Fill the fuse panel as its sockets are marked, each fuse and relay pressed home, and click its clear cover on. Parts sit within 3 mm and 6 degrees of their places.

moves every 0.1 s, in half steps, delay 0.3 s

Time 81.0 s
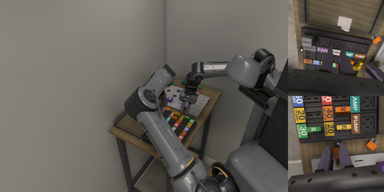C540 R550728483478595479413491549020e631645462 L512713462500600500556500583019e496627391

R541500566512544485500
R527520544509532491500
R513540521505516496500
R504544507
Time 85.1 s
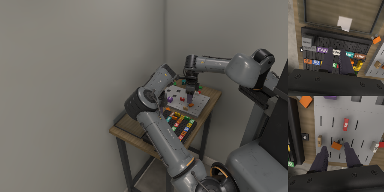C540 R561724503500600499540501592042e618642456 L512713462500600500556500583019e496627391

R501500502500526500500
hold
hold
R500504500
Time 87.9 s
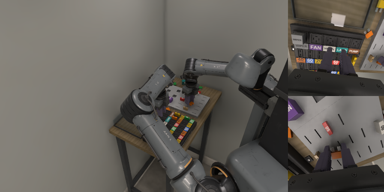C540 R561731505500600499581501559028e618647458 L516712465507600507558490581022e490628387

R494466468452586514500e551502519 L593470551549508463500
R492464469444586508500e551512519 L558478534534504474500
R492464471440582503500e548516518 L527490516518502485500
R493468473442572498500e543518515 L511496507
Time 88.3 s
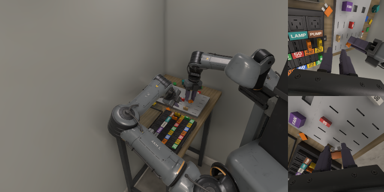C540 R560721500483597482597519512028e625644460 L543706480543579545552438559022e478640382

R494474477450558496500e538520513
R495482485465536497500e523514507 L500500500
R498492494482516497500
R499498498493506498500
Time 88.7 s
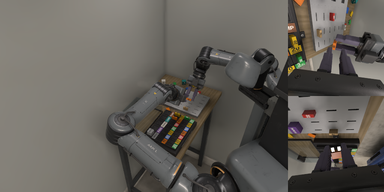C540 R558714493462583460583512446028e636647463 L551703484553564556544423547022e475646382

hold
hold
L505506503
L509512509
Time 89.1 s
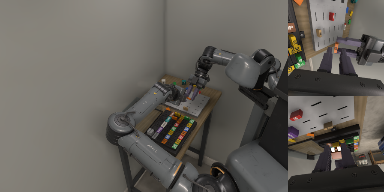C540 R558711491456576453573500431028e639649464 L551703484553564556544423547022e475647382

L516518516
L520522521
L516520518
L510514511
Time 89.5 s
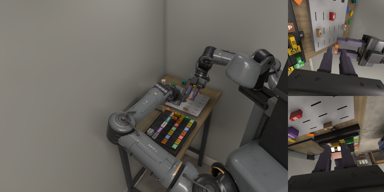C540 R558711491456576453573500431028e639649464 L552704485553564556544423547022e476647383

hold
hold
L500500500500500500478
hold
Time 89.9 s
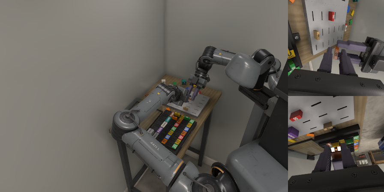C540 R558711491456576453573500431028e639649464 L555708489553564556544423547022e479650387

hold
hold
L500500500
hold
hold
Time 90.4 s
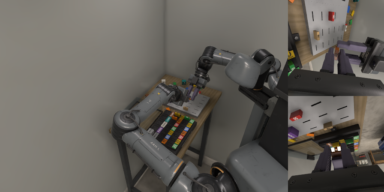C540 R558711491456576453573500431028e639649464 L556708489553564556544423547009e479650387

hold
B500500505
B500500519
B501501536
B501501550
B501501556
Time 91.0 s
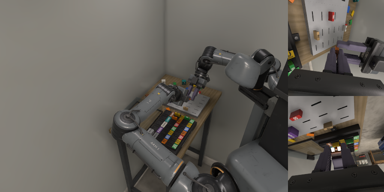C540 R557711491456576453573500432028e638649464 L555708489553564556544423547008e479650387

B500501553
B500501542
B500500525
hold
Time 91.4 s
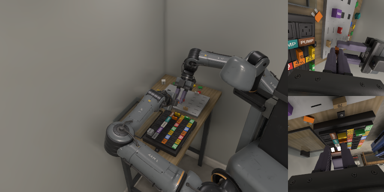C540 R537711484463576447582500442028e621649469 L535708482544564563537423553008e474650370

hold
hold
hold
hold
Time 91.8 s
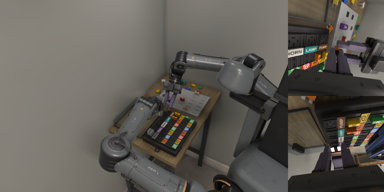C540 R525711478468576444586500450028e610649470 L524708475539564566532423555008e472650359

R500500500500500500511
hold
hold
hold
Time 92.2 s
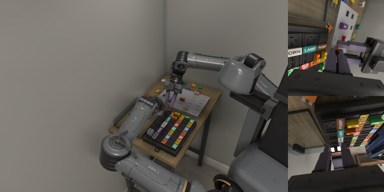C540 R526711478467576444586500449028e611649470 L524708476539564566532423555008e472650359

hold
hold
R501496504 L499496498
R504490507 L495492491
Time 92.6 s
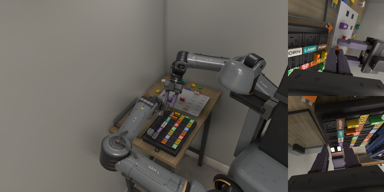C540 R526711478467576444586500449039e611649470 L524708476539564566532423555008e472650359

R509484516501504497500 L493486479496500501500
R517480526501510489500e497472491 L495484466489500506500
R526486540501524477483 L506496454476502516500
R533506550505546458500e490478489 L527516441459504528500
R542526558508566447500e497482492 L542530431442506536500
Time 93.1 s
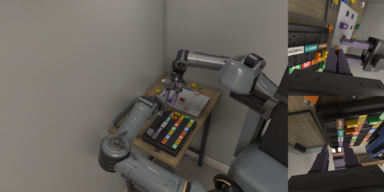C540 R527709480467577445586499448039e611647470 L524706473539565565533424556008e472648357

R546534563511580444500e498486494 L548534423434506541500
R547536566515586444500e496494495 L545534426437504540500
R547534565519590449500e496494495 L539532434446504535500
R547532565522592457500 L528532451458504527500
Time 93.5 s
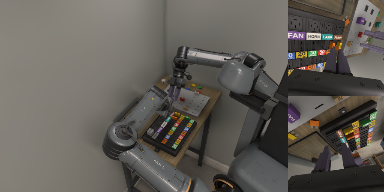C540 R534710490474586457561480423023e609642467 L528709461526587543547450573008e480635363

R546530563524590465500 L516534473475502515500
R539526554525580473500e501502502 L508530491
R527520537520558483500e502494499 L501522497
R516512522512534492500e503500501 L499512498
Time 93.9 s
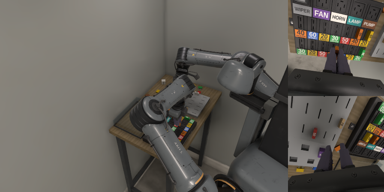C540 R543717503487597479499479402022e609641467 L536715448504600508556491582008e503626378

R508506510505514496500
R501500504502504499500
L500502500498500501500
hold
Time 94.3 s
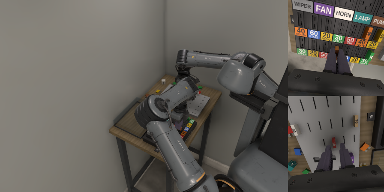C540 R551722514499600499446499416022e609642467 L537721445500600500557500583008e504628381

hold
hold
R500504500 L501500502
R500510500 L501502502
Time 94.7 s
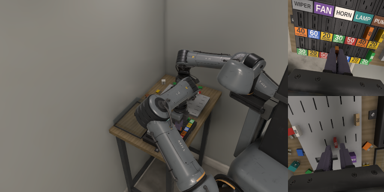C540 R552722514500600500444500417022e609642467 L537721445500600500557500582008e505628382

R500522500500502500500 L501504502
R500530500 L500506500
R501534502 L502510499
R500532500 L500512500
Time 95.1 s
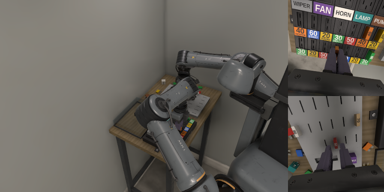C540 R552724514500600500444500417022e609643467 L537721446500600500557500582008e505628382

R500526500 L500512500
R498514501 L500512500
hold
hold
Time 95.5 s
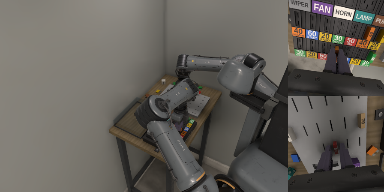C540 R552731514500600500444500417022e609646469 L538723446500600500557500582008e505629382

R502500499
hold
R500500500500500500478 L500508500
L500512500
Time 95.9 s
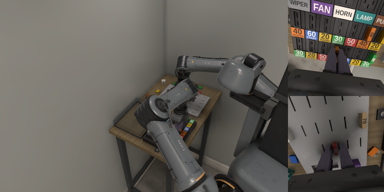C540 R551732515500600500444500417022e609648469 L537724446500600500557500583008e505630383

L500516500
L500524500
L500532500
L500530500
hold
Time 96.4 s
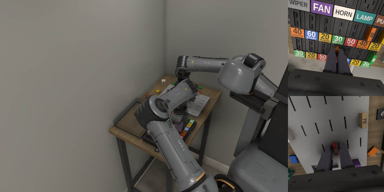C540 R551732515500600500444500417022e609648469 L537724446500600499557500582008e505630383

L500518500
L500510500
L500504500
L500498500
L500496500
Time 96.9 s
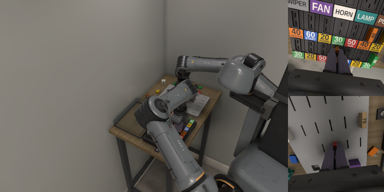C540 R551732515499600500444500417008e609648469 L537725446500600499556500583008e505631383

hold
hold
L500500500
hold
hold
hold
L500500500500500500511
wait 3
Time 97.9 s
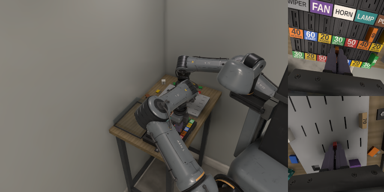C540 R551732515500600500444500417008e609648469 L537725446500600500557500582008e504631383

hold
hold
R500496500 L500496500
R502488499 L500486500
R499476496 L503472495500502500500
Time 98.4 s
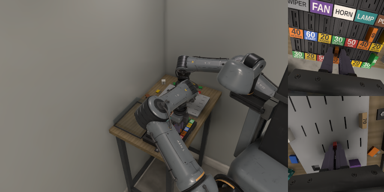C540 R551732515500600500444500417008e609648469 L537725446500600500557500582019e504631383

R496464489 L504462480500506500500
R487458468 L506460456500512500500
R475464437e507462489 L513468424500520500500
R463470409e506456485 L517476399500526500500
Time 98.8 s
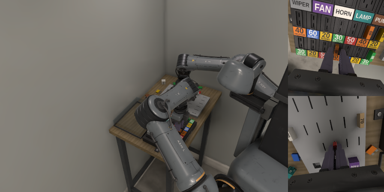C540 R551728514499600500444500417008e610646469 L538721445500600500558500582019e505629382

R457472388e500456481 L518480391500528500500
R451470379e491460478 L517484398500526500500
R451470379e480464473 L514488422498520501500
R453470383e474460466 L509492451497514499500
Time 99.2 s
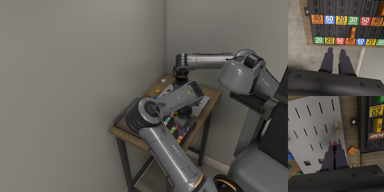C540 R546721502500600500444500417008e611638467 L540715430500600500568500573019e498623372

R458474392e472468467 L506496479
R464488411e473486477
R477512442
R489532472
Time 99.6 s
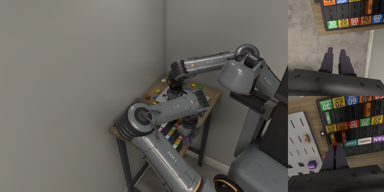C540 R534714472500600501444500417008e608629460 L543711412500600500579500561019e492619362

R497540491 L500502500
R500536500
R501520502
hold
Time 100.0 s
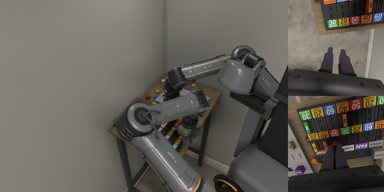C540 R530717461500600500444500417008e603629458 L543712412500600500579500561019e492619362

hold
R498500501
R498502501498500501500
R498506501
R498506501
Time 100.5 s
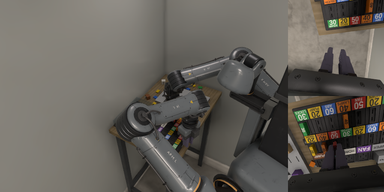C540 R530721461500600500444500417008e602632459 L543712412500600500579500561019e492619362

R498510501
R498514501
R500514500
R500512500
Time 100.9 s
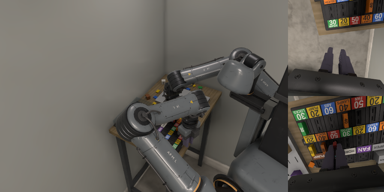C540 R529722461499600499444499417008e602633459 L543712412500600500579500561019e492619362

hold
hold
R500510500
R500516500
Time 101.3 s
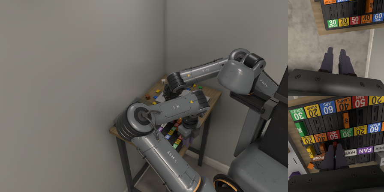C540 R529724461499600499444499417008e602634460 L543712412500600500579500561019e492619362

R500524500
R500528500
R500524500
hold
R500518500
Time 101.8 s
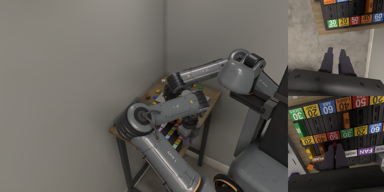C540 R529726461499600499443499418008e601635460 L543712412500600500579500561019e492619362

R500512500
R500504500
R500498500
R500496500
hold
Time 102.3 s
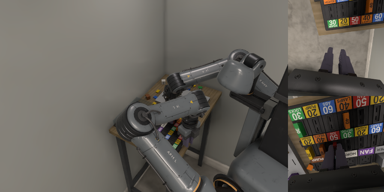C540 R529726461499600499443499418008e602635460 L543712412500600500579500561019e492619362

hold
R500500500
hold
hold
hold
R500500500500500500511 L500500500
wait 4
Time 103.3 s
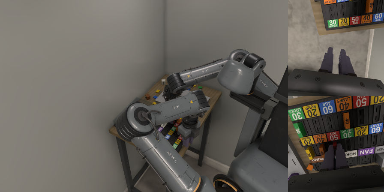C540 R529726461499600499444499417008e602635460 L543712412500600500579500561019e492619362

hold
R500496500
R500486500
R504474505500502500500
R511466515500506500500
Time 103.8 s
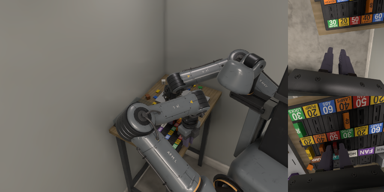C540 R529726461499600499444499417019e602635460 L543712412500600500579500561019e492619362

R522472535500516500521
R542488564502530499500
R559504590504542499500e549506526
R571512605504548499500e551510527
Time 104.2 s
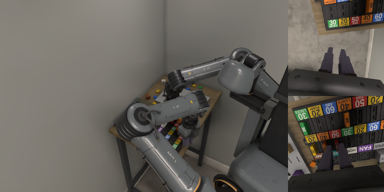C540 R530720463499600499442499419019e603633460 L543712412500600500579500561019e492619362

R573514611504550499500e551516527
R574516615504552499500e547520527
R576516614506554498500e541520522
R575516612506552500500e533520518
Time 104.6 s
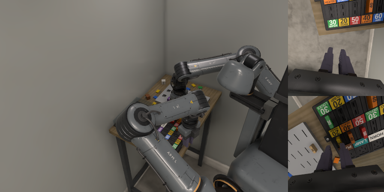C540 R542720481500600501421501439030e614634465 L543712412500600500579500561019e492619362

R575516612506552500500e527524516
R576514614506552500500e517524513
R573514613507552502500
R573514611507552502500
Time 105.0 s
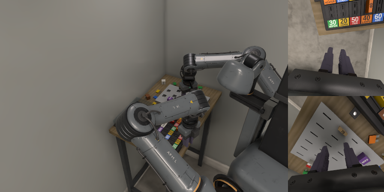C540 R559724506502600504403503475040e623638470 L543712412500600500579500561019e492619362

R568514604506548500500
R554512587507540502500
R538508563505528503500
R520504534503514501500
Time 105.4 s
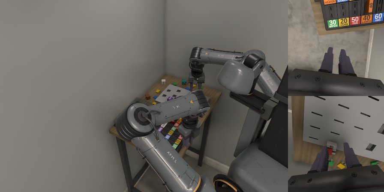C540 R576727531503600507401502516040e625645473 L543712412500600500579500561019e492619362

R506502513502506499500
hold
hold
hold
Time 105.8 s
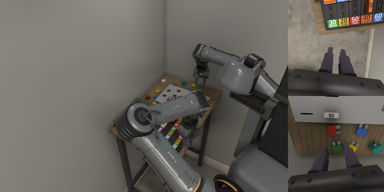C540 R586729545504599509407500537040e619652474 L543712412500600500579500561019e492619362

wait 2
R500504500
R501510502
R501520502
R501530502
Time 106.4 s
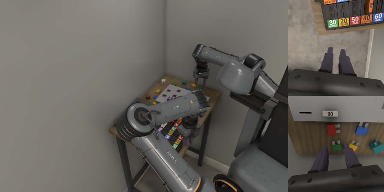C540 R586729545504599510408500538040e618652473 L543712412500600500579500561019e492619362

R501536504
R501534504
R499524503
R501514502
